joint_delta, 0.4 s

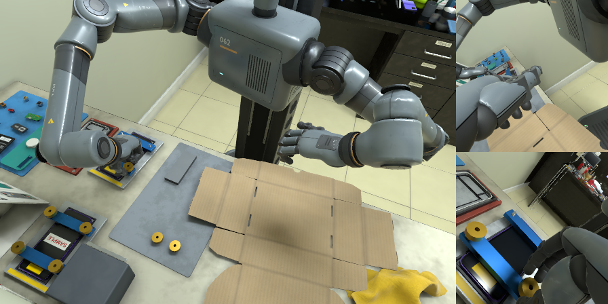R joints 99 42 -109 69 -52 104 15, 505 -121 873, -1 2 -100, -93 -36 1, 28, tips 16 24 123, 26 69 124, 6 69 124, -13 40 66. L joints -12 68 45 134 137 -103 -30, 297 288 1003, -20 -11 -97, -12 99 -9, 0, tips 67 -95 79, 27 -81 105, 6 -85 111, -16 -79 106. Torso joints 546. Camera 755 349 1516, -55 -33 -77, -57 82 5

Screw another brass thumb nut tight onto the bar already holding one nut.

R582489489644259465124501t500500500i500499500m500500500r500500500 L500500500501500501501500t499500500i500500500m500500500r500500499
